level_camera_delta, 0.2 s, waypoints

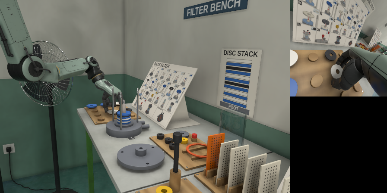R -163 333 1092, -1 100 0, 92 1 -39, 51, tips 19 21 149, 31 91 150, 8 92 150, -13 49 79. Base. Camera 353, 0 23 97, 100 -1 0

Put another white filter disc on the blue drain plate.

R500500500500500500485t500500500i499496499m500496500r500500500 B500500500
